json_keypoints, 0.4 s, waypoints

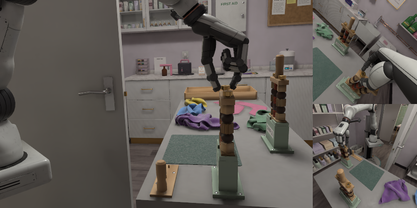R 564 -479 1084, 2 -2 -100, 77 -64 3, 14, tips 15 41 177, 28 90 178, 10 64 99, -14 59 88, -30 58 80. Base. Camera -71 -904 1187, 65 74 -20, 74 -67 -5
{"arm": {"points": [561.0, -476.2, 1203.5, 550.6, -467.8, 1083.0, 576.8, -489.6, 1084.1], "thumb": [15.4, 41.4, 176.8], "index": [27.6, 89.7, 178.3], "middle": [9.7, 63.9, 99.1], "ring": [-13.7, 59.2, 88.3], "little": [-30.3, 57.6, 79.9]}, "base": [0.0, 0.0, 0.000]}

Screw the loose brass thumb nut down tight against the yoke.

{"arm": {"points": [560.9, -476.2, 1203.7, 556.0, -472.4, 1083.4, 571.4, -485.2, 1084.0], "thumb": [7.7, 56.9, 176.3], "index": [36.5, 74.4, 176.8], "middle": [9.7, 63.8, 99.1], "ring": [-13.7, 59.1, 87.8], "little": [-30.3, 57.7, 79.6]}, "base": [-0.1, 0.0, 0.000]}
